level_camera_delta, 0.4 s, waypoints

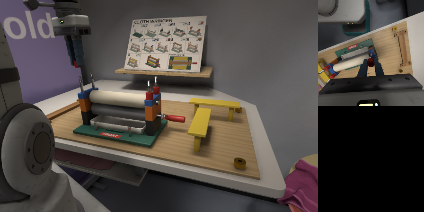R -246 68 554, 0 100 -1, -83 1 56, 19. Camera 299, -1 36 93, 100 2 0

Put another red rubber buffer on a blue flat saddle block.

R500512500501500501491
